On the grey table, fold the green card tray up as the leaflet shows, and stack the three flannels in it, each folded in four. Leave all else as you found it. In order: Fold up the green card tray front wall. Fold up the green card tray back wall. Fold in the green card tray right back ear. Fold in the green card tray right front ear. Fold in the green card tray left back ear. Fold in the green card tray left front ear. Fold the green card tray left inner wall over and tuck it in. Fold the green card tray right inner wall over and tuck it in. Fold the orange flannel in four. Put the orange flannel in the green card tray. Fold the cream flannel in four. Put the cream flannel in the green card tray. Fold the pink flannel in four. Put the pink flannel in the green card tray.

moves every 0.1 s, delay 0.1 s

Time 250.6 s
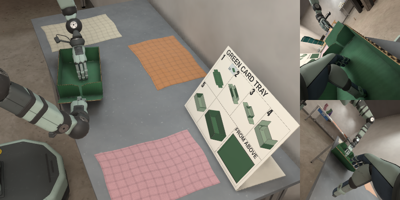C542 R440718472493589545487454588080t513489603i518590604m503589605r489588603e406633412 L425740559502600497472504596081t512512602i518411604m503411605r489410602e400629595

hold
R500501501 Lm500509502
R500503501
R499508502499499499500
R499512503
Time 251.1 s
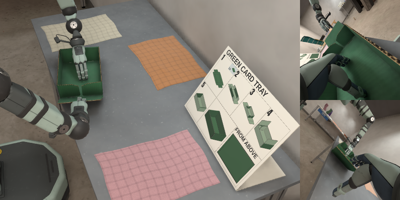C542 R440720472493589545487455588080t513489603i518590604m503590605r489590602e407634413 L425740559502600497472503596081t512512602i518411604m503410605r489410602e400629595

R499515506498500500500
R498516510497500500500
R497510514
R497502517
R497493518 Lt499494501
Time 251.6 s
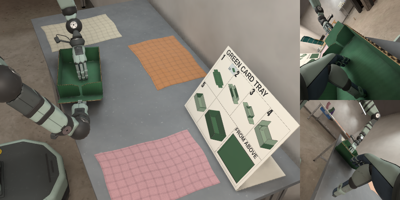C542 R439726477494591542486458590080t513489603i518590604m503590605r489590602e412636417 L425740559502600497472503596081t512512602i518411604m503410605r489410602e400629595

R498487517501500500500
R498485517502500500500
R497486517502500500500
R497487519
R497488520501500500500
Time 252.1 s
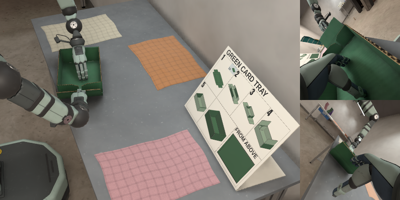C542 R437719486494590544486455588080t513489603i518590604m503589605r489590602e412633417 L425740559502600497472503596081t512512602i518411604m503410605r489410602e400629595

R497489521m501500500
R497490521
R497491521 Lm501509503
R496492522m500501500
R496493523e505499505
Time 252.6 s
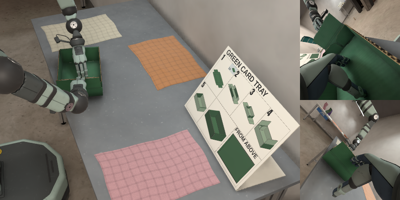C542 R436714497494589544486455588080t513489603i518590604m504589605r489590602e414631419 L425740559502600497472503596081t513511602i518411604m504410606r489410602e400629595

R496495523499500500500 Lm500509502
R497496522498500500500
R497497523m500501499
R497499524499500500500
R496501524
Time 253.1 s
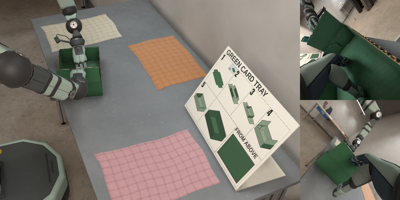C542 R434712508493590542486457589080t513489603i518589604m504590605r489590602e419630424 L425740559502600497472504596081t513512602i518411604m504410606r489410602e400629595

R496503523
R496506521m500501500 Lm500509501
R497508519
R498509515
R498508511m500504500
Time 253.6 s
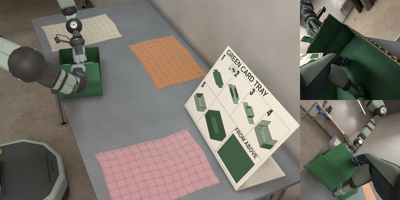C542 R432716518493590542486457589080t513489603i518589604m504587605r489590602e425633432 L425740559502600497472503596081t513512602i518411604m504410605r489410602e400629595

R499506507m500505500
hold
Lt499493502
Rm499503500
hold
Lm500508502
hold
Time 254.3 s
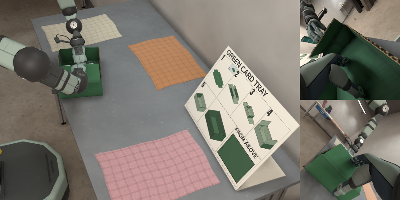C542 R432717519493590543486457589080t513489603i518589604m503591605r489590602e426634433 L425740559502600497472503596081t512512602i518411604m503411605r489410602e400629595

Rm500501500
Lt499493501
Lm500508502
Rm500500499 Lt499494501
Lm500508502
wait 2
Rm500500501
Rm500499501
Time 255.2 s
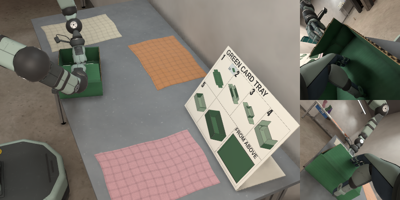C542 R432717520493590543486457589080t513489603i518589604m503591604r489590602e426634433 L425740559502600497472503596081t512512602i518411604m503410605r489410602e400629595

hold
hold
hold
hold
Rm500498501
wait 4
Lm500508503
hold
Rt500503501i500493501m500495500r500497500
R499501502t500506501i500489501m500492500r500493500
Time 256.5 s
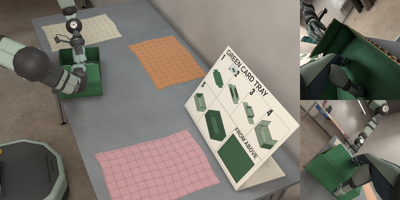C542 R432717520493590543486457589080t513489603i518589604m503590605r489590602e426634433 L425740559502600497472504596081t512511602i518411604m503410606r489410602e400629595

R499501503t500509501i500487501m500490500r500490500
R499502504t499511500i500489500m500488500r500490500 Lt500494501m500507501
R500504504t499511500i500489500m500488500r500490500
R500505503t500511500i500489500m500488500r500489500
R500505503t500511500i500495500m500488500r500489500
